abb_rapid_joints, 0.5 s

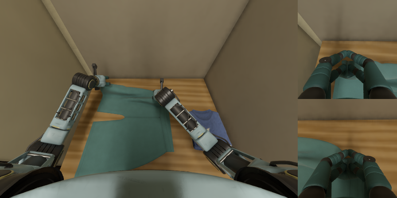R joints 19 11 -41 104 -6 -81 133, 537 -66 241, 65 0 -76, 0 -100 0, 0, tips 19 -3 130, 19 6 132, -19 9 128, -19 -7 128. L joints 18 30 -14 101 20 -66 110, 615 286 284, 72 0 -69, 0 -100 0, 0, tips 19 3 131, 19 -6 132, -19 -8 128, -19 8 128. Torso joints 733. Base. Head 0 55. Camera 126 1 780, 57 0 -82, 0 -100 0
T_ROB_R: MoveAbsJ [18.9,11.1,-40.9,104.2,-6.0,-80.6,132.6], vmax, fine, tool0;
T_ROB_R: g_MoveTo 0.0;
T_ROB_R: Set_thumb [18.6,-2.7,130.4];
T_ROB_R: Set_index [18.6,5.9,132.4];
T_ROB_R: Set_middle [-18.6,9.3,128.2];
T_ROB_R: Set_ring [-18.6,-7.3,128.2];
T_ROB_L: MoveAbsJ [18.0,29.9,-14.4,101.1,19.8,-65.8,109.7], vmax, fine, tool0;
T_ROB_L: g_MoveTo 0.0;
T_ROB_L: Set_thumb [18.8,3.1,130.7];
T_ROB_L: Set_index [18.6,-5.6,132.1];
T_ROB_L: Set_middle [-18.6,-8.5,128.3];
T_ROB_L: Set_ring [-18.6,7.9,128.1];
Set_torso [733.5];
Set_base [0.0,0.0,0.0];
Set_head [0.0,55.0];

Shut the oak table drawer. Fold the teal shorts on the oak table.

T_ROB_R: MoveAbsJ [17.9,11.6,-41.0,107.0,-6.8,-82.0,132.7], vmax, fine, tool0;
T_ROB_R: Set_thumb [18.6,27.7,106.8];
T_ROB_R: Set_index [18.6,-39.9,88.5];
T_ROB_R: Set_middle [-18.6,-28.2,98.3];
T_ROB_R: Set_ring [-18.6,29.1,97.3];
T_ROB_L: MoveAbsJ [15.8,31.2,-12.8,105.8,20.3,-67.9,110.5], vmax, fine, tool0;
T_ROB_L: g_MoveTo 0.5;
T_ROB_L: Set_thumb [18.8,-28.1,106.9];
T_ROB_L: Set_index [18.6,39.1,89.3];
T_ROB_L: Set_middle [-18.6,29.1,97.2];
T_ROB_L: Set_ring [-18.6,-28.9,98.1];
